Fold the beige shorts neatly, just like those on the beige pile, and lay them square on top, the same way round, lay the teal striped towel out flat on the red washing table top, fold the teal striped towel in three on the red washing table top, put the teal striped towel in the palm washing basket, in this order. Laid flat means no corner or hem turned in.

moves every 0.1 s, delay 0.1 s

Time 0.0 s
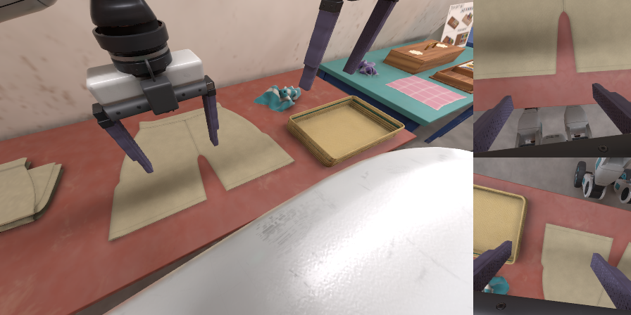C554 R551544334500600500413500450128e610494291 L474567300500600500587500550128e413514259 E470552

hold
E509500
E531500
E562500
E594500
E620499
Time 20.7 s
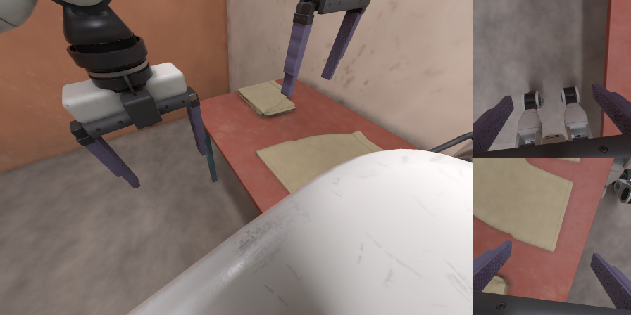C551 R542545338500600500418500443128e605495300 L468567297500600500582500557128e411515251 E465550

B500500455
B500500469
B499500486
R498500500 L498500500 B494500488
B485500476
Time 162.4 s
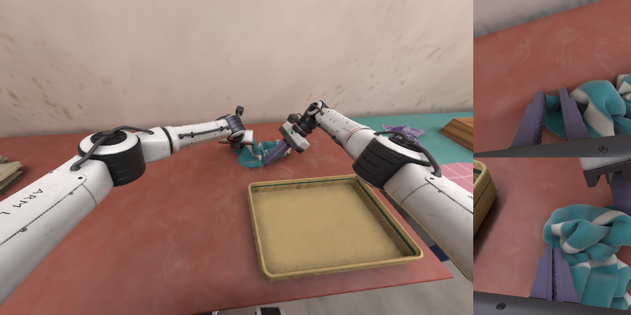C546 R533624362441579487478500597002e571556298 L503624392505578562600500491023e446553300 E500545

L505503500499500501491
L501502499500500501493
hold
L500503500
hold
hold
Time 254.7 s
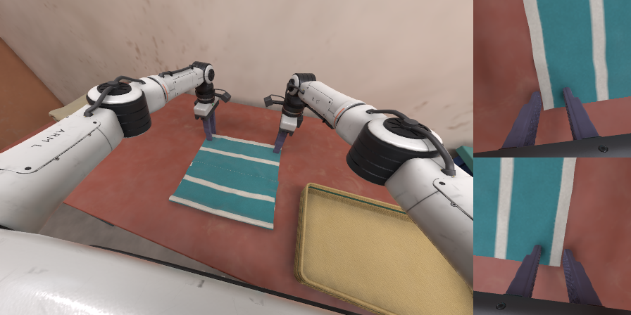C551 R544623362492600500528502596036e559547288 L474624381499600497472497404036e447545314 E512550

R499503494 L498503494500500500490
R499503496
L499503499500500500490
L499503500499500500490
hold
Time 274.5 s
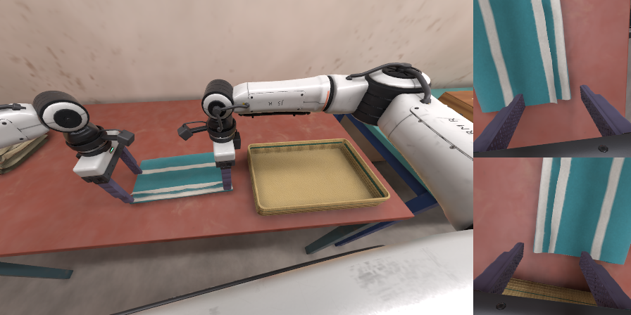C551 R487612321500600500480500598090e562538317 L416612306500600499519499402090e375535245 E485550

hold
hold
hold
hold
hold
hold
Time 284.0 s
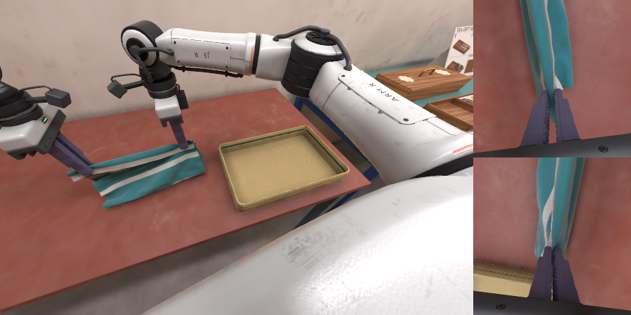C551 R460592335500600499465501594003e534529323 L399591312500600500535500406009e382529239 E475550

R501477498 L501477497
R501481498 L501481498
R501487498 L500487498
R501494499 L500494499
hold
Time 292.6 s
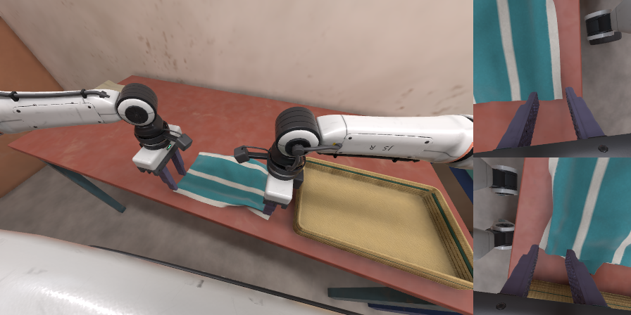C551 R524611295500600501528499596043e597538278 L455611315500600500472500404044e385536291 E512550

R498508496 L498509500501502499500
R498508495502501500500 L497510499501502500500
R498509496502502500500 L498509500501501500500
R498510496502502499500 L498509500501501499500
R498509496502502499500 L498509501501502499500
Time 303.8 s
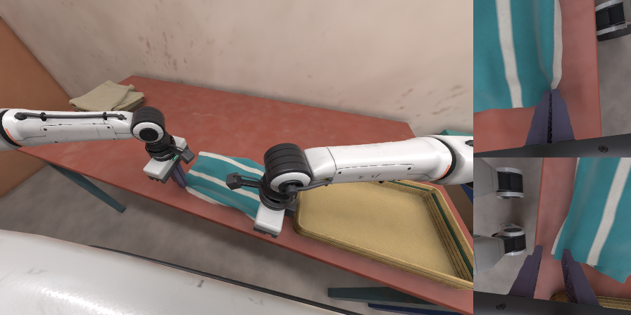C551 R521619285501600500535499594032e595544280 L455624319501600503468503405002e385541291 E512550

R501510502
R500509500
R499506500
R499503501
R500501501
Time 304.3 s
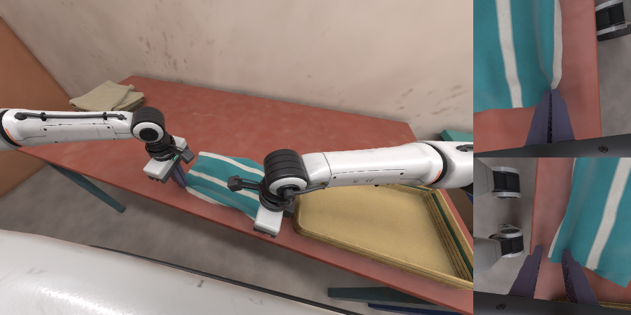C551 R521623285501600501536499593032e595546279 L455624319501600503468503405002e385541291 E512550

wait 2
R500501500
hold
R500502500
R500503500
hold
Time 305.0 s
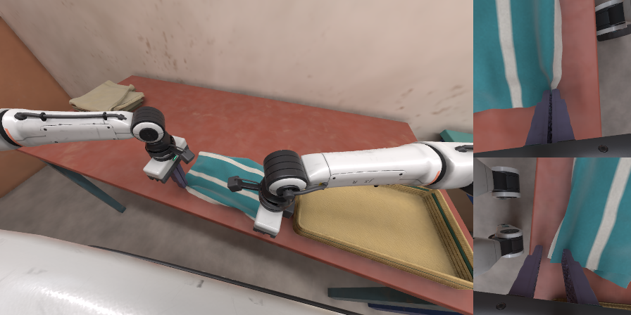C551 R521623285501600501536499593032e595546279 L455624319501600503468503405002e385541291 E512550

R500502501
R500503501
R500503500
R500503500
hold
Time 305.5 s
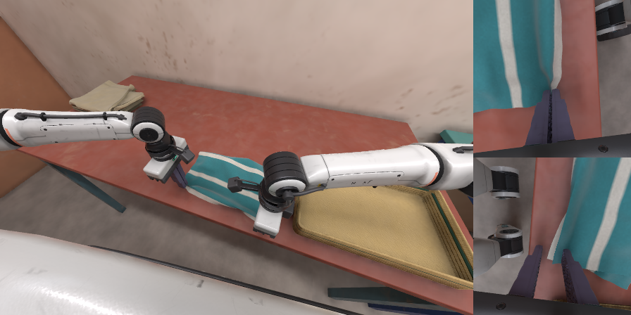C551 R521624286501600501536498593032e595547279 L455624319501600503468503405002e385541291 E512550

hold
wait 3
R501503502499500500485
R502503505
R502503505
hold
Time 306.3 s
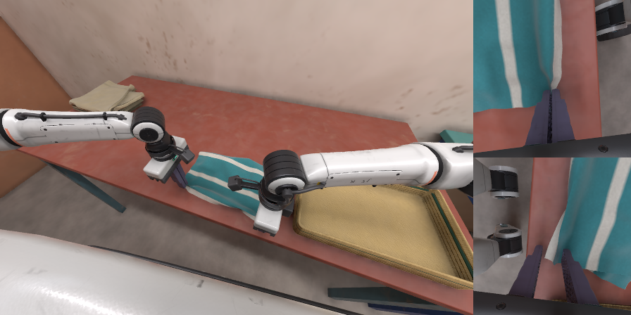C551 R522624287501600501536498593031e595547280 L455624319501600503468503405002e385541291 E512550

R501502501
hold
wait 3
R501503501499500500492
R502503504499500500492
R502503505500500500492
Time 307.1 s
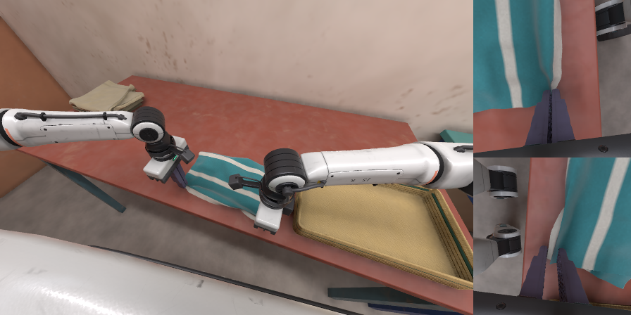C551 R522624287501600501536498593017e595547279 L455624319501600503468503405002e385541291 E512550

hold
R501503501499500500495
hold
hold
hold
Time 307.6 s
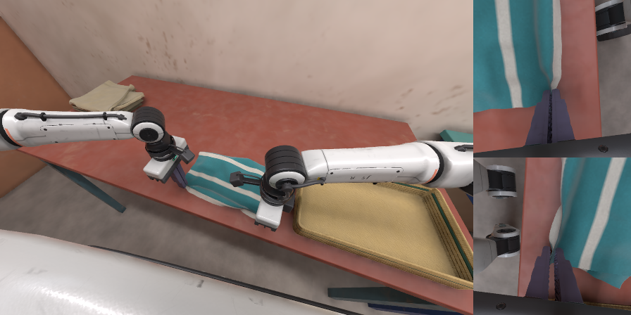C551 R522624289501600501536498593008e595546279 L455624319501600503468503405002e385541291 E512550

hold
hold
R500499500501500500500 L500499500501500500500
R501495501502500500490 L500495500502500499500
R501489503503499499500 L500490501502500499500
R501485504503499499500 L501486503502499499500
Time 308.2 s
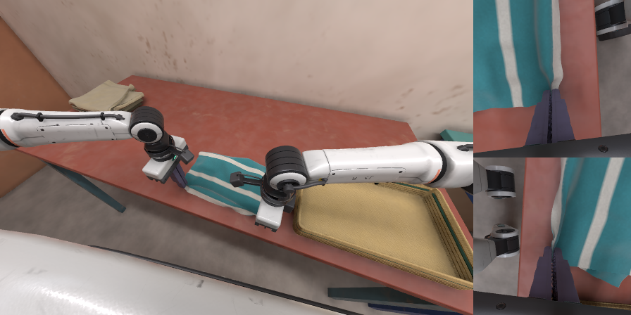C551 R523623289501600503536497593003e596546279 L455623319502600504468505405002e385541290 E512550

R501484505503499499500 L501485503502499499500
R502485506503499499500 L501485503502500500500
R502486507503498499500 L501485504503500500500
R503487509502498499500 L501487504503499499500
R503487510502498499500 L501488504
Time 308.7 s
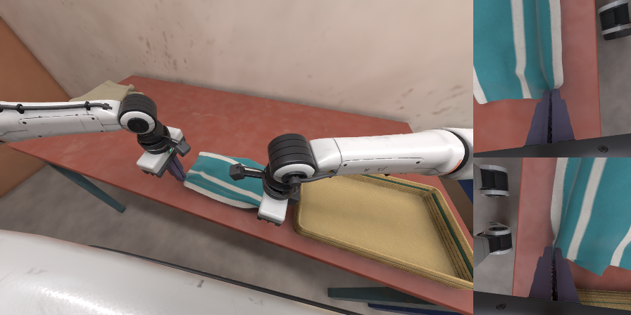C551 R523615292503600509534491594003e596540279 L455614321503600509468510406002e383538289 E512550

R503488511502499499500 L501488504501500499500
R504488511502499499500 L501487505502500500500
R504488510502499500500 L501488504502499500500
R503491508502499500500 L501491503
R502494506 L501494503501500499500
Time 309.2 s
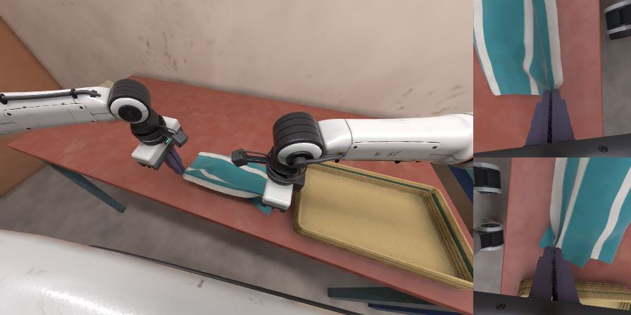C551 R525608298504599512531487594003e597536279 L456608323504599513470513406002e383536289 E512550

R500496503 L500497502
R500499501 L500499500
hold
hold
hold
hold
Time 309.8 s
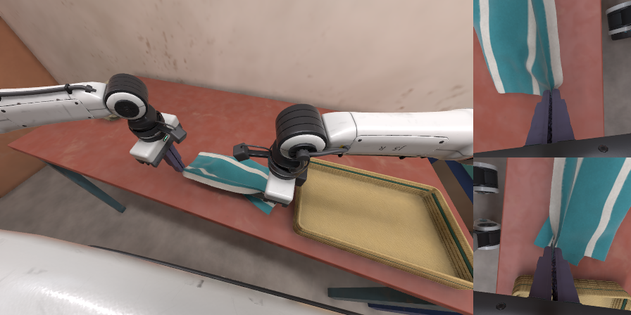C551 R526606299504599513531486594003e597535279 L456606324505599513470514406002e383536288 E512550

hold
R501495505501499499500 L501495503501500500500
R502489510503499499500 L502489507503499500500
R503482515504499499500 L503483511504499499500
R505478518505499498500 L503478513505499499500
R505476519505499498500 L503476514505499499500
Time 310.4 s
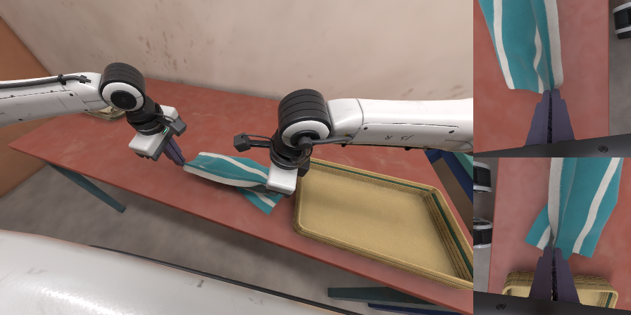C551 R527600304505598518529482594003e597532278 L457600327506598518471519406002e383535289 E512550

R505475519506499498500 L504476515505499498500e502490501
R505475519506499498500 L504475515506499498500
R505475519506499498500 L504475514506499499500
R504474518505499499500 L504475514505499499500
R504474517505499499500 L504474515505500499500
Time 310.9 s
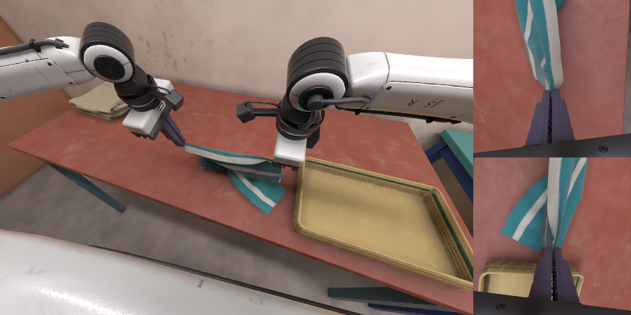C551 R530586315508596528526471592003e597525278 L459586335508596528474529408002e384530290 E512550

R504473516506500498500 L503473515506500499500
R504473516506500498500 L503474514506499498500
R504473516506499498500 L504473514506499498500
R504473515507500498500 L504472514506500498500
R504472514507500498500 L504471514507500498500e501489499
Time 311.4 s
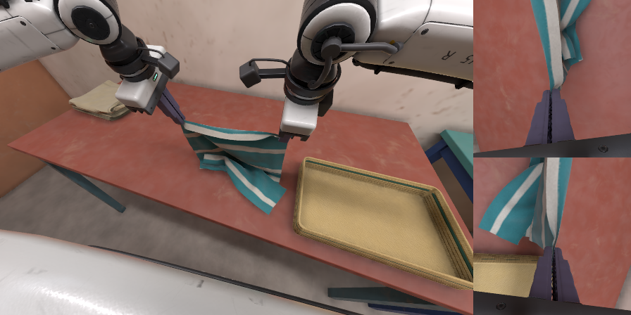C551 R532571324511592538524461589003e596517276 L461571343510592538475539411002e386526291 E512550

R503471513506500498500 L503472514507500499500
R503471513506500498500 L503472513506500499500
R503472513506500498500 L503472514506500498500
R504472513506500498500 L504472514506500498500
R503472514507500499500 L504471514506500498500
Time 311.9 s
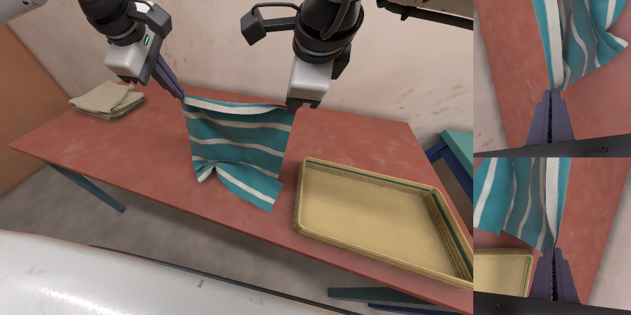C551 R534555331514587548523450584003e595510274 L463555351513587548477550417002e388521292 E512550

R503472515507500499500 L504472515507500498500
R504472515507500498500 L504472516507500498500
R504472515507500498500e496486495 L504473516507500498500
R504473516507500498500 L504473516507500498500
R505473517507500498500 L504472517507500498500
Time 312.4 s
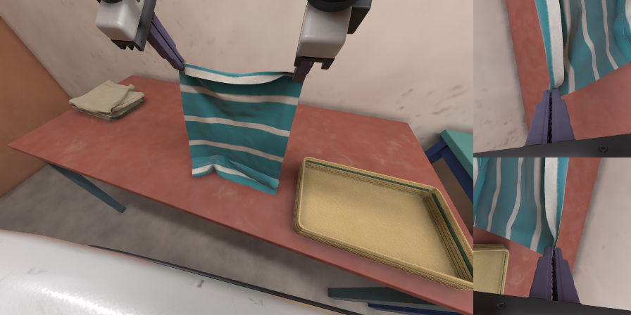C551 R536539340517579558521439577003e593504272 L466540359516580558479560423002e391517293 E512550

R505473518507500498500 L505473517507500499500e507490502
R504473518507500498500 L505473518507500499500
R504473518507500498500 L505473518507500498500
R505474518507500498500 L505474518507500497500
R505474519507500498500 L505474519508500498500
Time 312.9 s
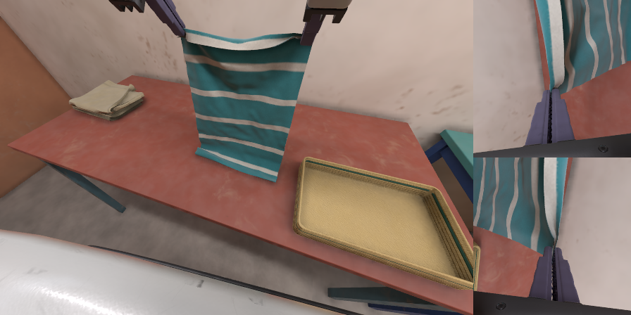C551 R539524349520571568519430568003e590499271 L468524369519571567481570431002e396512295 E512550

R505475520508500498500 L505474520508500498500
R505476521508500498500 L505475521508500498500
R506476522508500498500 L505477522508500498500
R506477523508499498500 L506478523508500498500
R506480523507499498500 L506479524507500498500e510492503
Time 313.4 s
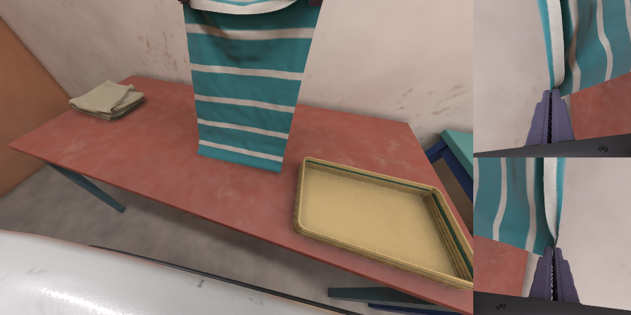C551 R542510361522561576516420558003e586496271 L471510381522561577483580442002e401510297 E512550

R506481524507500498500 L507481525507500498500e511493504
R506481525507500499500 L506481525507499498500
R506482526506500499500 L506482525506499498500
R507483527506500498500 L507483526506500498500
R507484527507500498500 L507484527507500498500
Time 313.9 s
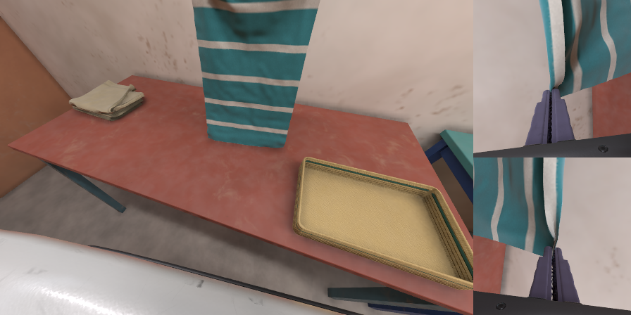C551 R546500375524551583514414549003e582495272 L475500395523551583487586451002e408507300 E512550

R508486527507500498500 L507486527507500498500
R507488527506500498500 L507488527506500499500
R505491522505500499500 L506491522505500499500
R503494516504500499500 L504493516504500499500
R502496508 L502496508
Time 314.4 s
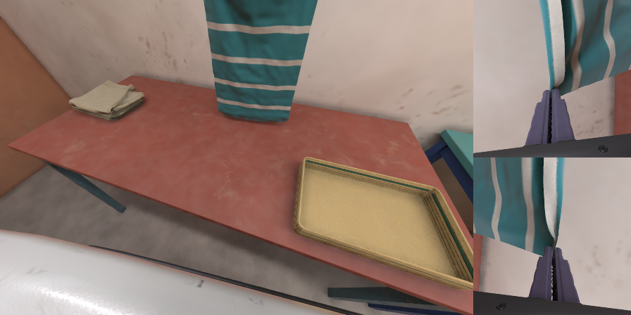C551 R549494389525542587511409541003e574496275 L479494408524542587488591460002e417506304 E512550

hold
hold
hold
hold
hold
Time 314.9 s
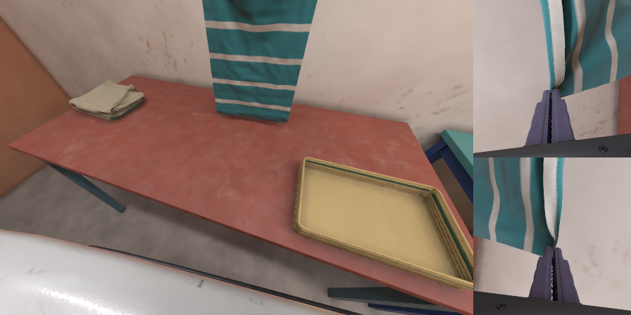C551 R550493390525541588510409539003e573497276 L479493410525541588489591461002e419506305 E512550

hold
L500499499
hold
hold
hold
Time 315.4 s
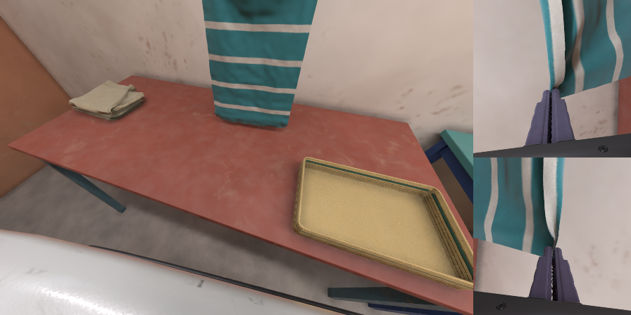C551 R550493390525541588511409539003e573497276 L479493410524541588489591461002e419506305 E512550

hold
hold
hold
hold
hold
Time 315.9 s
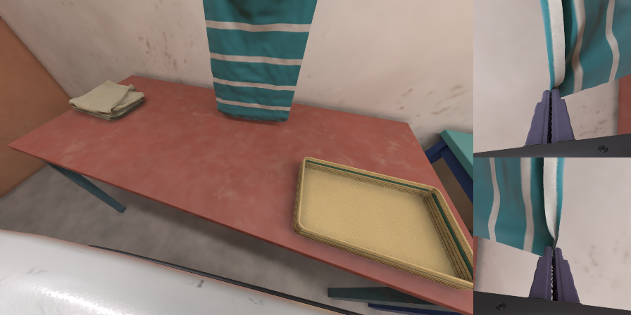C551 R550493390525541588511409539003e573497276 L479493410524541588489591461002e419506305 E512550

hold
hold
hold
hold
hold
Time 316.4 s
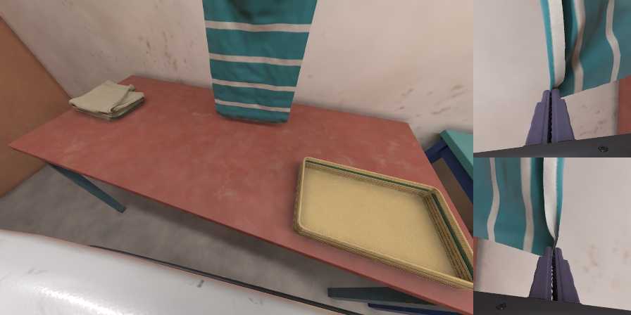C551 R550493390525541588511409539003e573497276 L479493410524541588489591461002e419506305 E512550

hold
hold
hold
hold
hold
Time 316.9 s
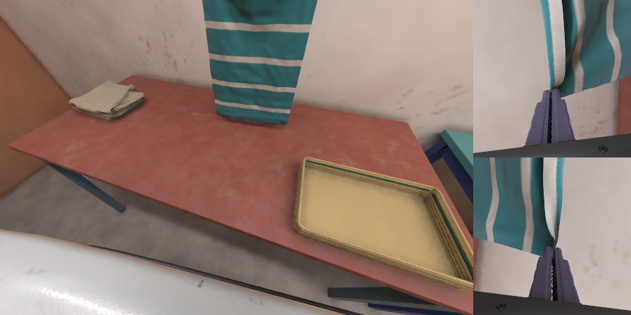C551 R550493390525541588511409539003e573497276 L479493410524541588489591461002e419506305 E512550

hold
hold
hold
hold
hold
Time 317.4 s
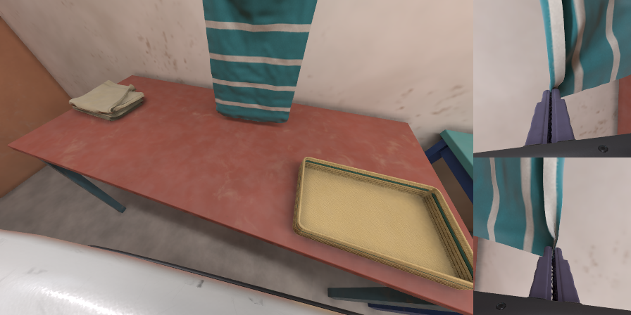C551 R550493390525541588511409539003e573497276 L479493410524541588489591461002e419506305 E512550

hold
R500505500 L499506500
R500512500499499501500 L499513500499500500500
R499520499498499501500 L499520499497500500500
R499525496497500502500 L499524496496500501500e491506499
